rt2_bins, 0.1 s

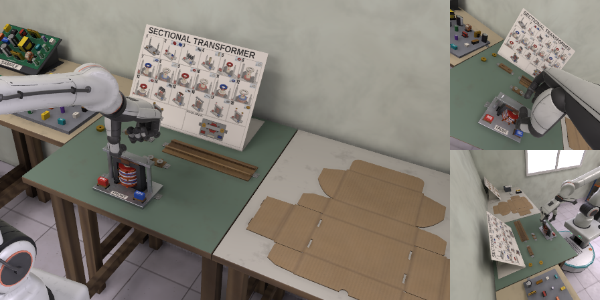R 489 -56 131, 3 4 -100, 99 -13 3, 13, tips 24 42 154, 25 91 156, 9 62 105, -14 56 93, -31 56 84. Base. Camera -438 -604 899, 77 24 -58, 33 -94 5

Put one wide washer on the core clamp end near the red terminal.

0 128 128 129 128 128 128 231 128 128 128 128 128 128 128 128 128 128 128 128 128 128 128 128 128 128
